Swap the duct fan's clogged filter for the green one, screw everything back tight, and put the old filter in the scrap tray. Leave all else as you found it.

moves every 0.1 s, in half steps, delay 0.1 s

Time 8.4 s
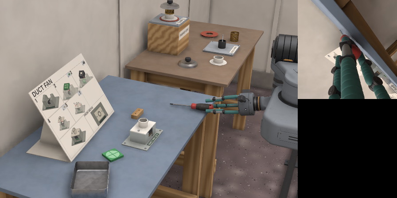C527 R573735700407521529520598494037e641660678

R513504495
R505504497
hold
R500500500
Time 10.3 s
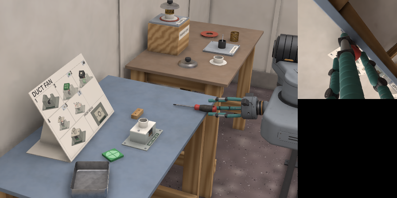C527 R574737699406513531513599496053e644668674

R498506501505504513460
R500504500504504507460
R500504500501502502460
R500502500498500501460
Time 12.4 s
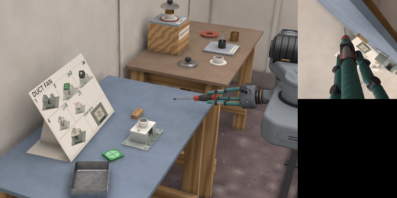C527 R572721696409524534519596481031e643649680

R454420457461508477500
R444422452460510475500
R440428449462512474500
R443440454465512476500
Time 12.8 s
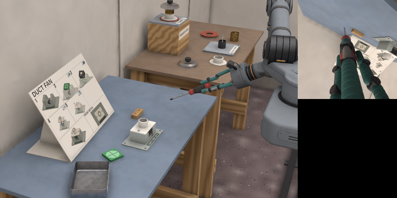C527 R562704686419552529535581453031e628613680

R448454463473512481500
R455462471475512482500e408406394
R452462470476514479500e408410378
R444460463474518476500e404416375
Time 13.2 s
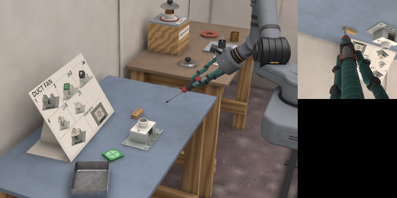C527 R552695678432569523541563434031e605587662

R441462463476518475500
R453470474482516481500
R463480485487512486500
R469484486489510490500
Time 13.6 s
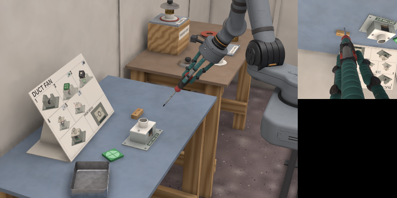C527 R541688671447583519542545421031e589572638

R469484486489510490500
R469484483489510490500
R469484483489510490500
R470486488489510490500
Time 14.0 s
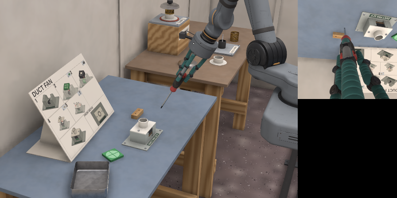C527 R535685667457589516540535415031e584569631

R468488489490510492500
R470488488492510491500
R470488485491512489500
R471492487493512488500
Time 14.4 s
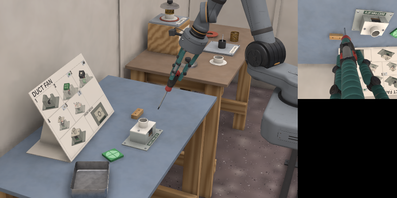C527 R529682664464593512536526411031e580569626

R470492485492512486500
R452490477488516479500
R429488470483524471500
R424492466485530467500
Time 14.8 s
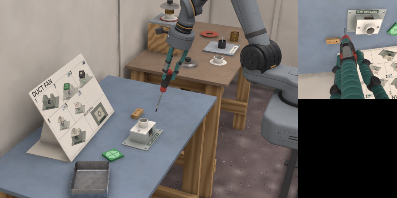C527 R520680660479597507529513405031e570571622

R429498463487532470500
R447502461492532482500
R463504461495532491500
R476504468499526498500
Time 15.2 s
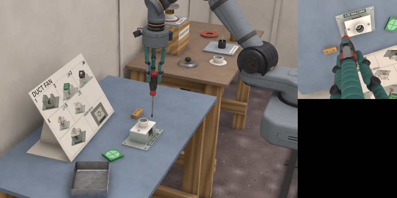C527 R507680652499600501507501400031e552581620

R488504479500518500500
R495502491
R499500498497504499500
hold
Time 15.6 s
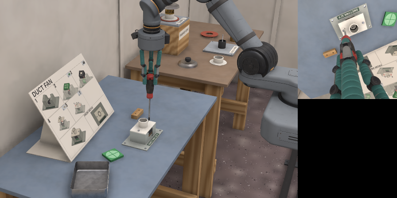C527 R504680648500600501496501400031e549582617

R500500500
hold
hold
R503500501
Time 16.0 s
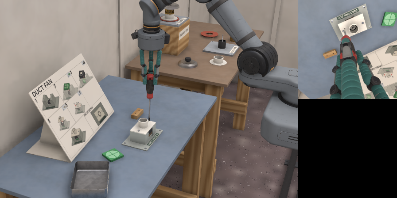C527 R504680648500600500495500400031e549582618

R505502501
R506506503502498499500
R505508501
R503508501
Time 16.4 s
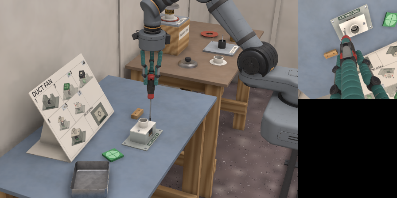C527 R505681648500600501496501400031e549582618

R500508500
R500508500
R502508499
R502508499
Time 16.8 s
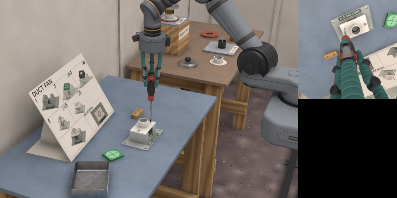C527 R505683648500600501496501400031e549583618

R500500500
hold
hold
hold
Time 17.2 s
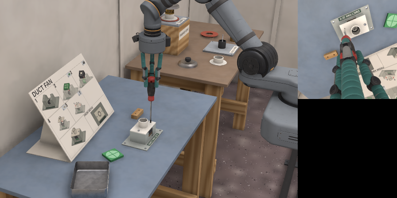C527 R505683648501600501496501400031e549583618

hold
hold
R499490503500516500500
R498480504500532500500
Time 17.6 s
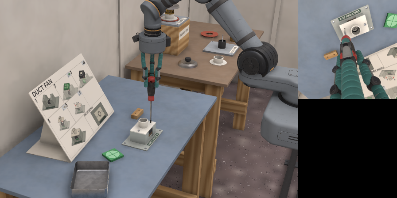C527 R505683648500600501494501400031e549583618

R492482507500536500500
R488490512500536500500
R486500513498536501500
R490506511499536503500
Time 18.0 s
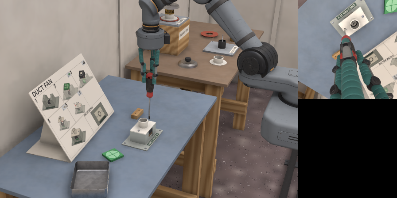C527 R503680650501600500468500405031e548584618

R496508505501538502500
R500508500500534500500
R500512500500520500500
R498514501500500500500
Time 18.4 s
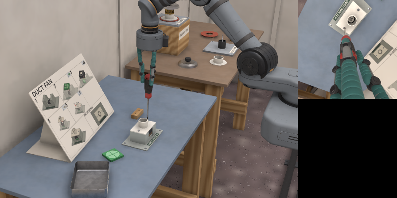C527 R503682651500600500445500417031e547585619

R498510501500460500500
R500506500500422500500
R498506501500404500500
R498504501502400499500
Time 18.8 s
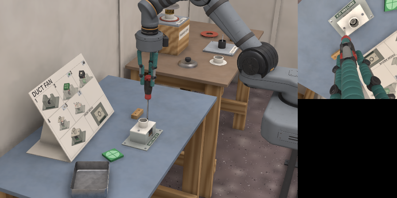C527 R502683651499600500478500402031e547586620

R498504501502398499500
R498504501502400499500
R499506503500400500500
R499506503500400500500
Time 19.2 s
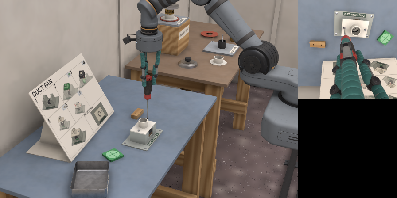C527 R502683651500600500550500413031e547585621

R498506501502400499500
R496506500502406499500
R498506501502440499500
R499506503
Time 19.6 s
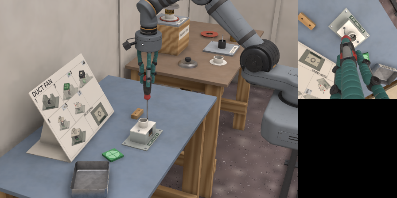C527 R501683651500600500594500465031e548586623

hold
hold
R500506500502452499500
R499506498502406499500
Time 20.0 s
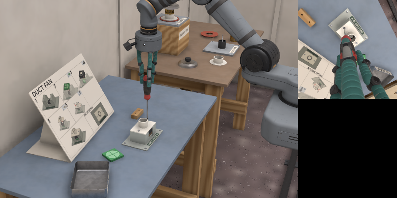C527 R502683651500600500596500472031e548586623

R501506497502388499500
R501506497500388500500
R502506499500388500500
R500506500500386500500
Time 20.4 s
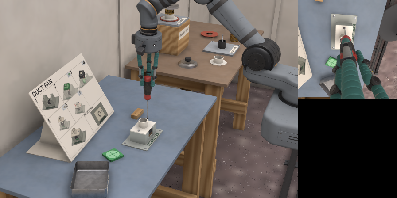C527 R502683650500600500586500550031e549585624

R500506500500386500500
R500506500500386500500
R500506500500386500500
R500506500500386500500
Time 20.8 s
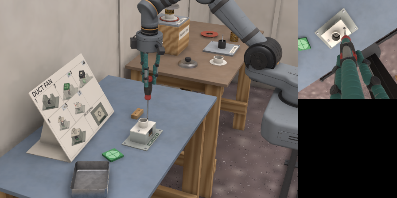C527 R502683650500600500519500598031e550585625

R500506500500386500500
R501506502500386500500
R501506502500386500500
R501506502500388500500
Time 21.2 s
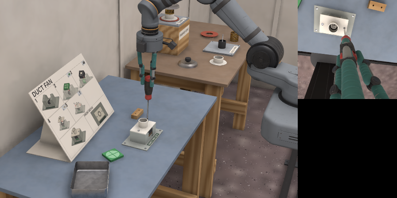C527 R503683650500600500440500580031e551586626

R498506501502388499500
R498506501502386499500
R499506503500386500500
R499506503500394500500
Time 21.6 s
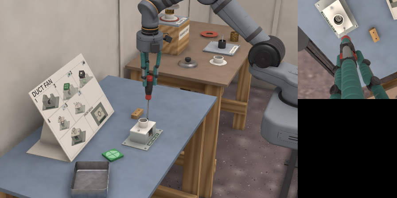C527 R503683650500600500400500509031e552586627

R498506501500434500500
R497506499500474500500
hold
hold
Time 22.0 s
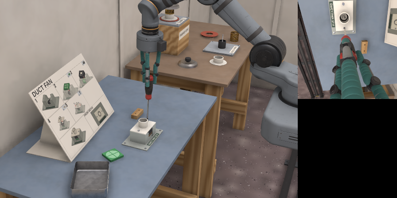C527 R503683651500600500405500469031e553587628

R498500501500506500500
R499494503500520500500
R498492501500556500500
R500494500500594500500
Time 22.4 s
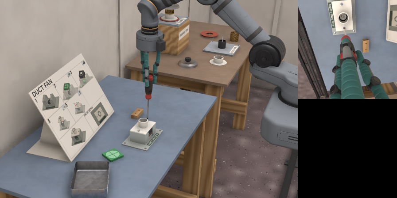C527 R503682651500600500402500481031e553587628

R502498496498612501500
R501500497499614503500
R499500498500614500500
R498498497500616500500
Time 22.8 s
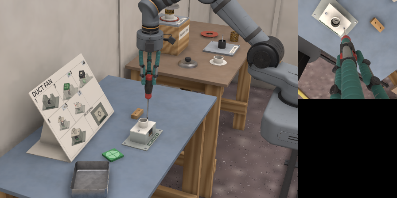C527 R503682650499600500419500559031e552585627

R498500497500616500500
R499500498500616500500
R500500500498616501500e498500501
R497500499501614502500
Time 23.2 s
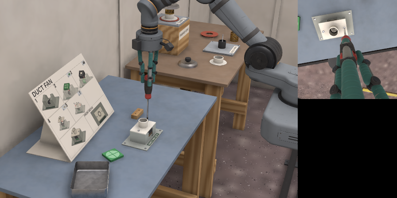C527 R502682650500600500503500600031e551585625

R497500499500614500500
R497498499498616501500
R498500501499616503500
R498500501501616502500
